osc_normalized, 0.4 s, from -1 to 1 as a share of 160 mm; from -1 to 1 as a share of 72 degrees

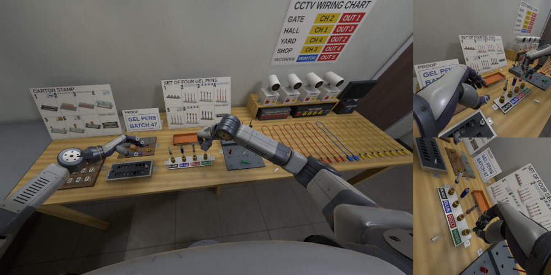R 539 -53 122, 4 -3 -100, 77 64 1, 6, tips 15 35 125, 24 55 126, 6 58 126, -10 42 59, -22 40 54. L 532 241 154, 3 -73 -68, -92 25 -30, 24, tips 15 -27 124, 21 -66 126, 4 -66 126, -12 -67 122, -27 -69 109. Base. Head -7 49. Camera 128 -9 655, 66 -8 -75, -12 -99 0

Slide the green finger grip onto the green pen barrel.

[-0.001, 0.001, -0.003, 0.000, 0.000, 0.000, 0.71, -0.003, -0.065, 0.014, 0.005, 0.050, 0.007, 0.001, 0.048, 0.006, 0.000, 0.000, 0.000, 0.000, 0.000, 0.000, 0.000, 0.000, 0.000, 0.000, 0.000, 0.000, 0.50, 0.000, 0.000, 0.000, 0.000, 0.000, 0.000, 0.000, 0.000, 0.000, 0.000, 0.000, 0.000, 0.000, 0.000, 0.000, 0.000, 0.000, 0.000, 0.000, 0.000]
